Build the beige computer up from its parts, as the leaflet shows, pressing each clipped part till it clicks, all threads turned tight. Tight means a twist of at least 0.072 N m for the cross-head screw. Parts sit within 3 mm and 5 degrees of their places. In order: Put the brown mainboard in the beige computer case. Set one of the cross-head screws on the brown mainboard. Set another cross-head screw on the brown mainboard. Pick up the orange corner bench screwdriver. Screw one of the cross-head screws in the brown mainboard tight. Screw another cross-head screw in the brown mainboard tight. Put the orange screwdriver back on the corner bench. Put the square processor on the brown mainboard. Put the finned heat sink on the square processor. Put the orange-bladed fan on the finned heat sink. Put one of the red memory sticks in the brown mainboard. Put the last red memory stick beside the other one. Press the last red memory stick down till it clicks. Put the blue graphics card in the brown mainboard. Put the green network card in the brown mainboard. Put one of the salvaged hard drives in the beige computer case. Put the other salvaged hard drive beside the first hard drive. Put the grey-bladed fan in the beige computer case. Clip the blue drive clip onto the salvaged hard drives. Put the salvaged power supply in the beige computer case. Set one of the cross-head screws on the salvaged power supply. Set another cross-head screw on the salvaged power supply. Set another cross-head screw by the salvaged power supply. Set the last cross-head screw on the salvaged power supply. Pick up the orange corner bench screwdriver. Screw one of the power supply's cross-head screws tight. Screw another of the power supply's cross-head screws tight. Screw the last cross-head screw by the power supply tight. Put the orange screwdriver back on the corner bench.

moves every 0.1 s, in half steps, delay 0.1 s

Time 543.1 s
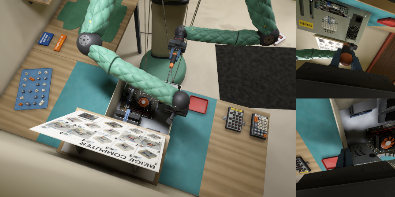C569 R535747321500600500404500529003e431680393 L538745407471500404595492471028e674721435

L495498497467500388500
L495498497465500387500e479468445
L497498498464500382500e477462438
L498498496470502402500
L498498496484500446500
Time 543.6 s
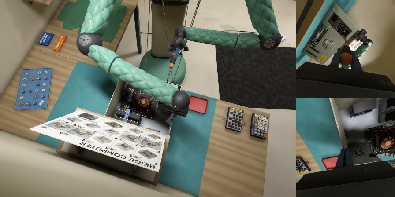C569 R535747321500600500404500529003e431680393 L538745407470500404540409487028e669714422

hold
L495498497499500497500
hold
hold
L498496503503500509500
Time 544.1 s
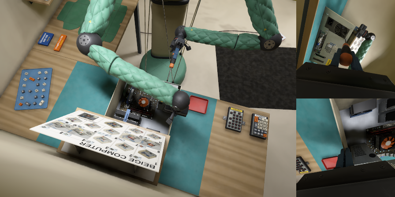C569 R535747321500600500404500529003e430680393 L538745407470500405527404492028e668713420

L500496510508500527500
L499496512518500563500e515512525
L500496510528500594500e520518535
L499496504532500609500e521520541
L499498504534500615500
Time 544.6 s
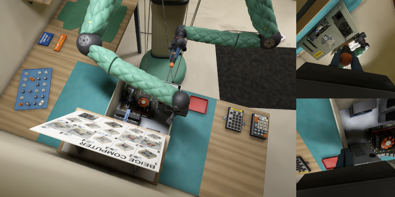C569 R535747321500600500404500529003e430680393 L538745408470501404571433478028e670716425

L498496503534500615500e519520544
L499498504534500615500e515518539
L501496503534498617500
L501498503534500615500e512518539
L499498502534500615500
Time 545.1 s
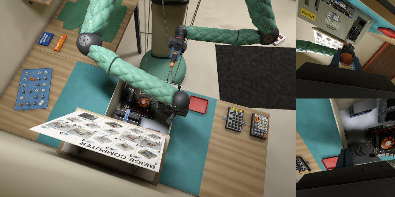C569 R535747321500600500404500529003e430680393 L538744408471500404590535473028e675722438

L499498502534500615500e510514536
L499498504535500613500
L499498504534500607500e508512532
L498500503532500609500
L499498502532498609500e504514529
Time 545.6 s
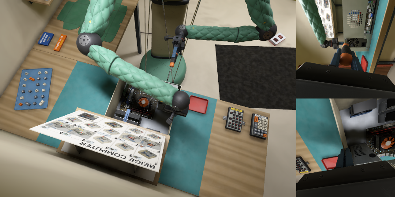C569 R535747321500600500404500529003e430680393 L539744408471501404514599496028e678727449

L499500502531498608500
L498498503532500609500e504510529
L498498503531500611500
L498498503531500611500e504510529
L498500503532500609500
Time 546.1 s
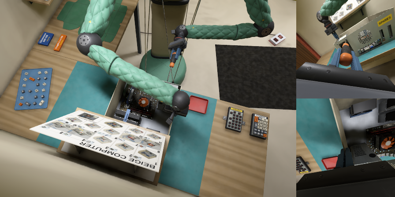C569 R535747321500600500404500529003e430680393 L539745408472501404426563522028e679731460

L498498503534500610500e503510528
L498498503532500609500
L496498502531500608500e498510528
L498498503526500590500
L498496503514500548500
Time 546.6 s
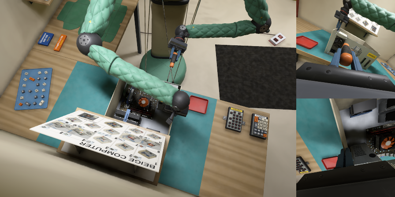C569 R535747321500600500404500529003e430680393 L538745408471501404410466527028e679735470

hold
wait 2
L497498501500500500500
L496498499
L495496497
L494496494497500493500
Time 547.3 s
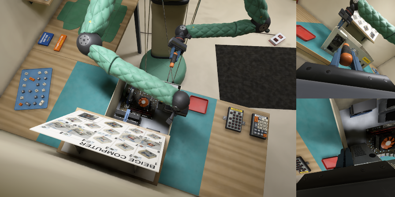C569 R535747321500600500404500529003e431680393 L538745408471501404415454525028e679736472

L494496494484500456500e496492466
L498498496473500414500e498486453
L498498496468502391500
L498498496465502387500e499482451
L497498498465500387500e497482447
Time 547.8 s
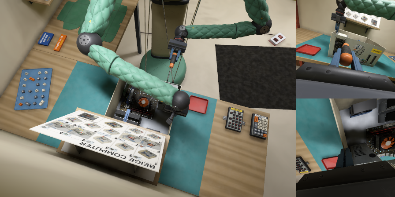C569 R535747321500600500404500529003e431680393 L538745407471501404404506529028e678734466

L497496498465500387500
L498496496465502387500e498480450
L498496496465502387500e497478447
L497496498465502387500e494478448
L497496498464500389500e493480449
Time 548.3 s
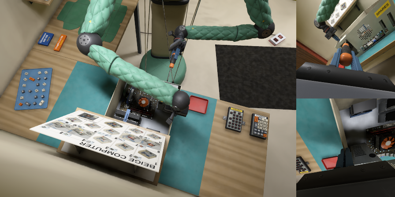C569 R535747321500600500404500529003e431680393 L538745407472501404459590513028e678730455

L497496498465500387500
L497496498466502390500e492476451
L497496498464502389500
L497496498465502387500e488474446
L494496498465500387500
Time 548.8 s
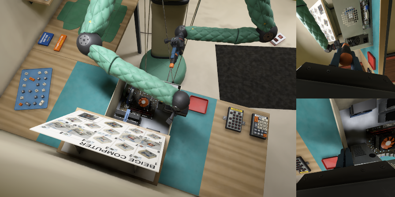C569 R535747321500600500404500529003e431680393 L538745407471500404555582484028e676725444

L494498498465500387500e485472444
L495498497464502386500
L497498498465502387500e487468445
L497498498464502386500
L495498497465502387500e482466442
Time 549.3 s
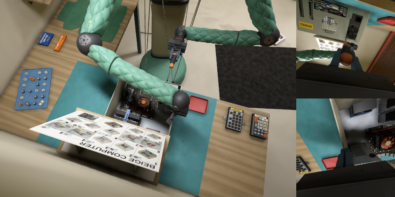C569 R535747321500600500404500529003e431680393 L538745407471500404595490471028e673719432

L495496497465500387500
L495498497466500385500e475464440
L497498498466502393500
L497498498478502429500
hold
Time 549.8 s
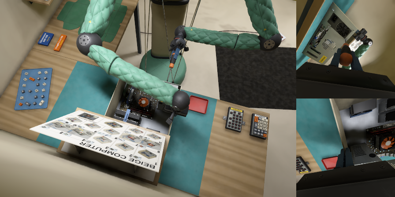C569 R535747321500600500404500529003e431680393 L538745407471500404538408488028e667713419

hold
hold
L498498503502500511500
L500498510508500527500e507502507
L499496512519500561500e514510522
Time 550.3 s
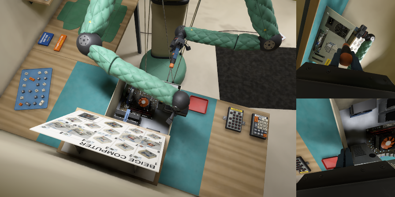C569 R535747321500600500404500529003e430680393 L538745407471500404532406490028e667712419

L499496509528500594500e522520539
L501496506531500611500e525522546
L499496504532500616500
L501496503534500615500e519520544
L501498503535500616500
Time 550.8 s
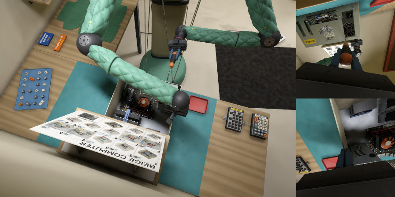C569 R535747321500600500404500529003e430680393 L538744408471500404591471472028e672718429

L499498502534500615500e515518539
L498498503534498615500
L499498502534498615500e510518538
L499498504535500613500e510514536
L501498503534500617500
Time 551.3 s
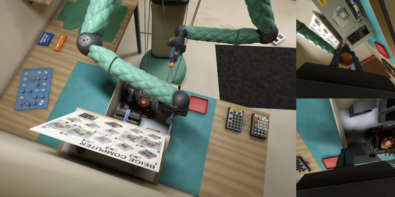C569 R535747321500600500404500529003e430680393 L539744408472500404568571480028e675724441

L498498503534500615500e507516536
L498498503533500612500
L498498503532500609500e506512531
L498500503533500612500
L499498502532500609500e504512529
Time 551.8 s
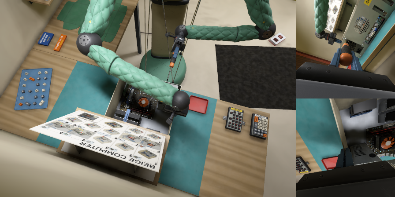C569 R535747321500600500404500529003e430680393 L538745408471500404472596509028e678729452

L498498503532500609500e503510528
L498498503532500609500
L498498503532500606500e501512530
L498498503532500609500e501512527
L498498503532500609500
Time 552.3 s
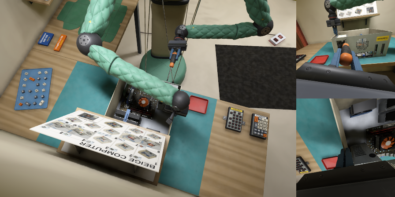C569 R535747321500600500404500529003e430680393 L538745408471501404407525528028e679733462

L498498503534500610500e499510533
L498498503525500585500
L498496503511500544500
L498498503
hold
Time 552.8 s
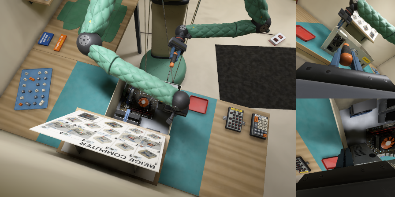C569 R535747321500600500404500529003e431680393 L538745408470501405415454526028e679735471

L499498502500500500500
hold
L497496501
hold
L495496497
L496498492e495498482
L496498492491500477500e494494474
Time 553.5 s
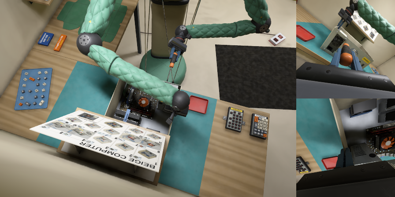C569 R535747321500600500404500529003e431680393 L538745407470501404415454526028e679735470

L498498496478500432500e496490463
L498496496468500401500
L498498496466500390500e496484452
L498496496465500387500
L498496496465500387500e496480449
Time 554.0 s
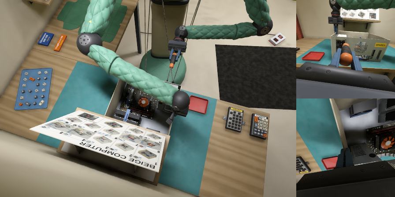C569 R535747321500600500404500529003e431680393 L538745407471501404408526528028e678733463

L498498496464500386500
L498496496464500386500e495480446
L497496498464500386500
L497496498465500387500e493478447
L497496498464500386500
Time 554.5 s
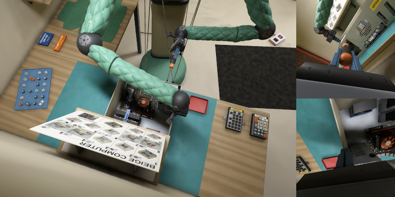C569 R535747321500600500404500529003e431680393 L538745407471501404477597508028e678729453

L497496498465502384500e491474446
L497496498465502387500
L495496497465500387500e489474444
L495496497465500387500
L495496497465500384500e485472444
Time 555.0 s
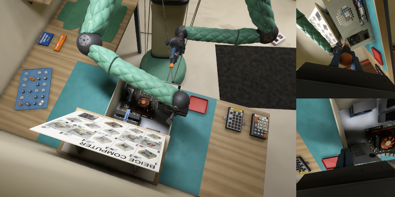C569 R535747321500600500404500529003e431680393 L538745407471500404570569479028e676724442

L495498497465502387500
L495498497465502387500e485470444
L497498498465502387500e483468443
L495498497465500384500e478466439
L495498497465500387500
